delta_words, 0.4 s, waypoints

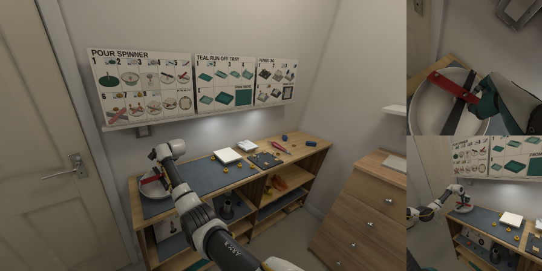R -193 525 614, -7 100 -7, -56 2 83, 8, tips 15 30 124, 15 63 125, 7 45 62, -10 43 56, -22 42 51. Base. Head -38 24. Camera 617, 1 44 90, 100 -2 0

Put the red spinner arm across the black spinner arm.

R left 1 up 2 tipaway 0 close 8t503528489i505472488m500500500r500499500l500500500 B500500500
